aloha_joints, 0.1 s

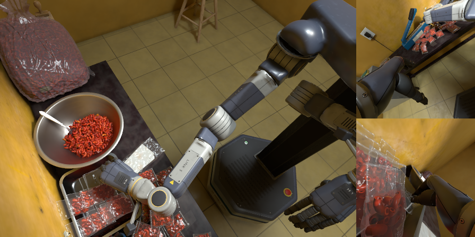R joints -8 64 -30 25 -46 -84 80, 721 -256 788, 14 -58 -80, 50 -65 56, 0, tips 13 39 126, 16 55 126, 6 44 70, -10 41 63, -21 40 57. L joints -86 81 45 142 -90 -102 -49, 305 136 928, 0 0 -100, -100 0 0, 96, tips 15 12 123, 21 -106 124, 4 -106 125, -13 -107 122, -28 -104 102. Torso joints 421. Camera 680 16 1520, -32 -39 -86, -84 54 7
[-1.505, 1.408, 0.792, 2.485, -1.564, -1.779, -0.858, 1.00, 0.015, 0.012, 0.123, 0.021, -0.106, 0.124, 0.004, -0.106, 0.125, -0.013, -0.107, 0.122, -0.028, -0.104, 0.102, -0.146, 1.125, -0.530, 0.430, -0.797, -1.466, 1.393, 0.00, 0.013, 0.039, 0.126, 0.016, 0.055, 0.126, 0.006, 0.044, 0.070, -0.010, 0.041, 0.063, -0.021, 0.040, 0.057, 0.421]

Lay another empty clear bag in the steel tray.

[-1.505, 1.408, 0.792, 2.485, -1.564, -1.779, -0.858, 1.00, 0.015, 0.012, 0.123, 0.021, -0.106, 0.124, 0.004, -0.106, 0.125, -0.013, -0.107, 0.122, -0.028, -0.104, 0.102, -0.146, 1.125, -0.530, 0.430, -0.797, -1.466, 1.393, 0.06, 0.015, 0.032, 0.125, 0.014, 0.067, 0.126, 0.006, 0.044, 0.074, -0.010, 0.040, 0.065, -0.021, 0.040, 0.059, 0.421]
